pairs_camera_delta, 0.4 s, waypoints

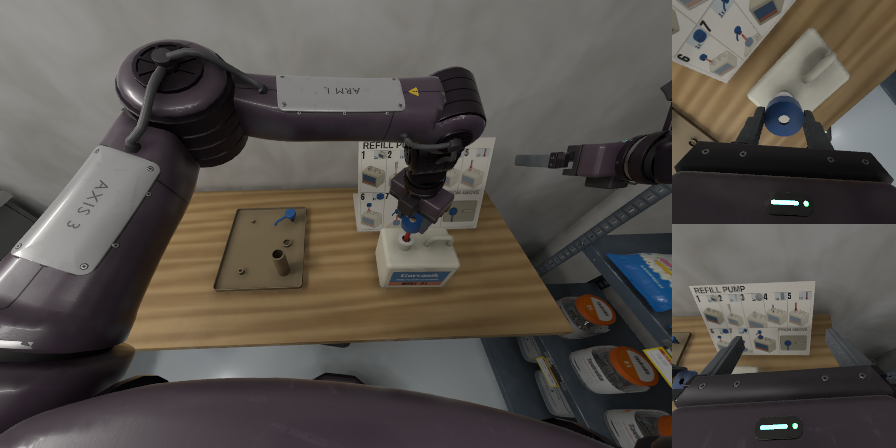R 418 -128 448, -10 -28 96, 99 -9 8, 110. L 176 -8 530, 14 51 85, 66 59 -46, 50. Base. Camera 1512, 0 -62 -78

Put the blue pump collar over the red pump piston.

R: position x=-1 y=+0 z=+0 | L: position x=+3 y=+10 z=+20 rotation rx=-0.1 ry=+0.2 rz=-0.1 grip=-10 | base forward=+0 left=+0 turn_left=+0.0
